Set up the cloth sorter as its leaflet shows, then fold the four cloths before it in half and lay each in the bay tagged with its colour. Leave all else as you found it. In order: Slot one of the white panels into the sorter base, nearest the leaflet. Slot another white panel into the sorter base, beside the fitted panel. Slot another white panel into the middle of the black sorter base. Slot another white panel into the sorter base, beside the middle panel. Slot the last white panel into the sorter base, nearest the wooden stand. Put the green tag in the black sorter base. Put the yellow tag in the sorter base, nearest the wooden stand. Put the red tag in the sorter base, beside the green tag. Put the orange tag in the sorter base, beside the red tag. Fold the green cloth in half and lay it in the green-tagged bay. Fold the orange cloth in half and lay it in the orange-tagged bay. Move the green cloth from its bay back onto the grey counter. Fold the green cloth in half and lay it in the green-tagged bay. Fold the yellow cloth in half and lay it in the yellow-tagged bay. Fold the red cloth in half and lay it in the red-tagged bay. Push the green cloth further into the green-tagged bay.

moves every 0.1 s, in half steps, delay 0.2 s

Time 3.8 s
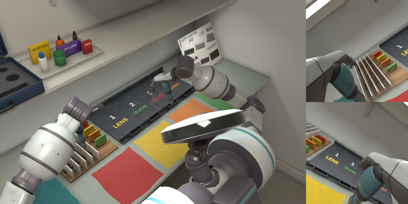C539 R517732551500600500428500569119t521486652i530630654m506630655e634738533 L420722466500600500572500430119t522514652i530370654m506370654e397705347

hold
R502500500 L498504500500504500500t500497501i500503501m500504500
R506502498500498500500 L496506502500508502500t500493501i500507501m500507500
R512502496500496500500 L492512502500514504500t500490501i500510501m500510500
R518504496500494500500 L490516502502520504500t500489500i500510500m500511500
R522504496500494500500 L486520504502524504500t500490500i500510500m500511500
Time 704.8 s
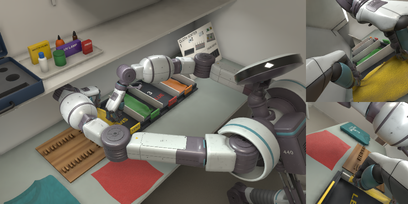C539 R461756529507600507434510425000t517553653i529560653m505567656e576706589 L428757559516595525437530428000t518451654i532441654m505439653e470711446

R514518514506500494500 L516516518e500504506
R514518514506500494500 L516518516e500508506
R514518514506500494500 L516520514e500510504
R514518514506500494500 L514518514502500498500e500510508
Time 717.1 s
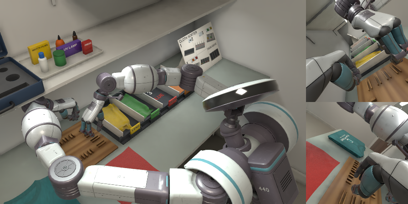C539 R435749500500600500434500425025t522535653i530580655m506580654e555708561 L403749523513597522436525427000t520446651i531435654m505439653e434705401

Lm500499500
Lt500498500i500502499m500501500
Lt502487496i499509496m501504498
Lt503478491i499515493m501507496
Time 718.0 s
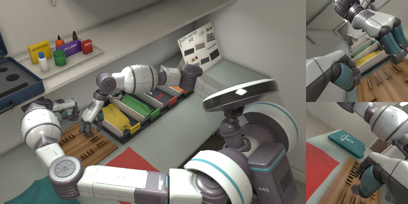C539 R435749500500600500434500425025t522535653i530580655m506580654e555708560 L403749523513597522436525427000t521446651i531435654m506438653e433705400

R504500496 L504500496m500499500
R512500486 L514502490
R524502474 L526502480498500502500t501492498i499505498m501503499
R536504462 L536502472496500502500t502483494i499512495m501506497
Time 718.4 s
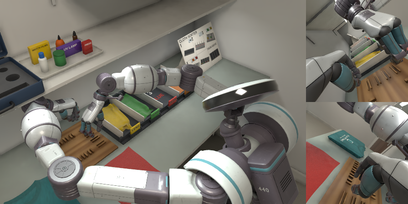C539 R436749499500600500434500425025t522535653i530580655m506580654e555708560 L404749522513597522436525427000t521450651i531433655m506437654e433705399

R546504450e522496514 L546502464494500502500t503478491i499515493m501507496e496490448
R554504440e524492516 L556506456494500502500t502486495i499510496m500505498e496488440
R560504434e524494514 L564506450494502504500t501494497i499504498m500502499e496488434
R562504432e522498514 L566506448494502504500t500502500i498499500m499499500e500492436
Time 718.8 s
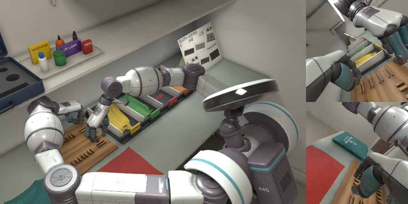C539 R444750490500600500434500425025t522535653i530580655m506580654e558708563 L412750516511598518436521426000t521446651i532436653m507438653e433704391

R562504430e518496510 L564504450494500502500t499504501i499498501m500499501e500492442
R564506430e514496508 L566506450492500502500i500498501e504492444
R562506432498500500500e510494506 L564506452492500502500e506492448
R562506432e508494506 L566506452494502502500t500498499i500502499m500501499e508492450
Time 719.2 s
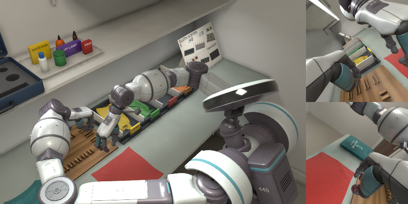C539 R458751476500600500434500425025t522535653i530580655m506580654e563706565 L426752506508599514435516426000t520449651i531433654m506437654e433702376

R562506432e504496502 L564508450494502502500t501488495i499509496m500504497e506492450
R562506432e500496500 L564510450492500502500t502479492i499515494m500507496e508494452
R562510432e496498498 L564514450492500502500t502482493i499513495e508496456
R560518432e492502496 L564522452494502502500t501490497i499507498m500503499e508500458
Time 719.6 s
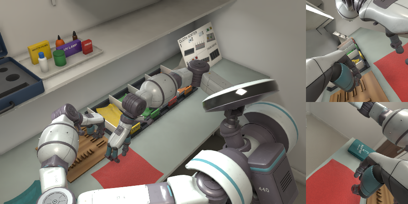C539 R471752462499600499434499425025t522535653i530580655m506580654e565705567 L440753496505599509434510425000t520448650i531435653m506438653e434700365

R556528438e490510494 L560536452494502502500t500499499i498501499m501500500e508504458
R552538446e490518494 L558550454494500502500t499505501i499497501m500498501e510510462
R544544454e492524494 L552556458e506512468
R536542464 L542554466496500500500
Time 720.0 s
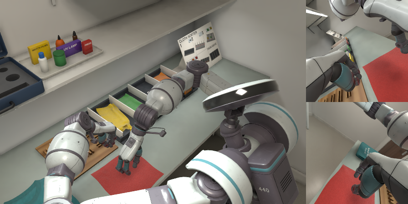C539 R484757449499600499434499425025t522535653i530580655m506580654e563705566 L454759486503600504434505425000t520447651i531435654m506438654e437700356

R528536472 L532544474t500499499i500502499m500501499
R520528480 L524534482498500502500t502488496i499509496m501504498
R514518488 L516522488t503479492i499515494m501507497
R506508494 Lt503481493i499512495
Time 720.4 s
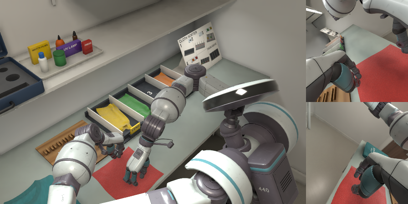C539 R492765442500600499434499425025t522535653i530580655m506580654e561710564 L462770479502600502434503425000t520450651i531434654m505437654e438702350

Lt502490496i499506497m500504498
L498500500t501498499i499501499m500501499
Lt500504501i499497501m500499500
L500500500t499519502i500495502m500494501
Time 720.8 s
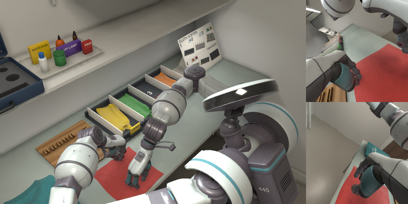C539 R493767440500600499434499425025t522535653i530580655m506580654e561712564 L464772478501600502434502425000t520447650i531436653m506438654e439703349

Lt498523503i499496501
Lt498523503
Lt498522501
Lt497522500
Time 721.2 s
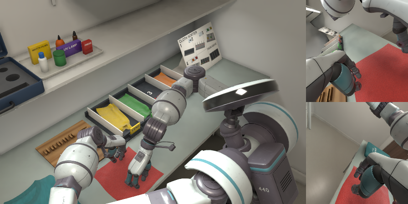C539 R493767440500600499434499425025t522535653i530580655m506580654e561712564 L464772478501600502434502425013t518465653i531431655m506433654e439703349

Lt497520499
Lt498513499
Lt500506500i500501500
Lt501501500
